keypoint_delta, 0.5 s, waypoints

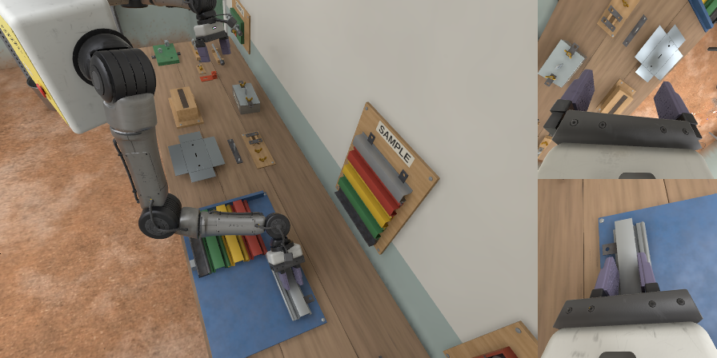R 114 880 330, 30 58 -76, -93 0 -37, 31. L -162 579 1045, 23 92 -32, -62 -11 -78, 94. Base. Camera 920, 4 77 63, 100 -5 0

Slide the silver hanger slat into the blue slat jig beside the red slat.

R442499651470500489527500512 L500500500 B500500500
